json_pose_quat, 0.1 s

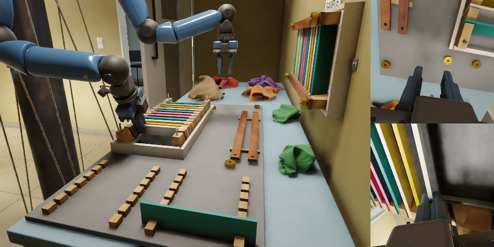R 317 -60 71, 0 53 -85, 0 -85 -53, 5. L 527 339 194, 0 0 -100, -100 0 0, 32. Base. Camera 667 -728 328, -28 90 -32, 96 28 -3
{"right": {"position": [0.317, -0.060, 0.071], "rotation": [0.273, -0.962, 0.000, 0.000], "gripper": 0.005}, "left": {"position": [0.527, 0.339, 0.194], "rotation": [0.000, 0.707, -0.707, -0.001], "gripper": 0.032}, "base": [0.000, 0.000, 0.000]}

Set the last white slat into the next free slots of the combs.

{"right": {"position": [0.316, -0.058, 0.067], "rotation": [0.272, -0.962, -0.001, -0.004], "gripper": 0.018}, "left": {"position": [0.527, 0.338, 0.193]}}
